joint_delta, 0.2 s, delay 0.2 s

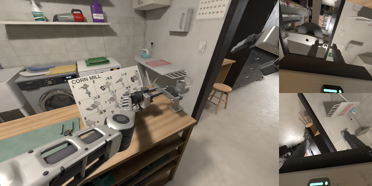R joints 68 38 -26 103 37 -91 51, 596 -270 1264, 88 0 -47, 18 93 33, 110. L joints 65 -22 80 41 23 -69 -108, 713 47 1009, 67 -75 1, 75 67 0, 41. Torso joints 458. Base. Head 14 32. Camera 127 22 1353, 82 20 -53, 24 -97 0

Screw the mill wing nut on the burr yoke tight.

L485509452489539510147490 B500500500 E499500
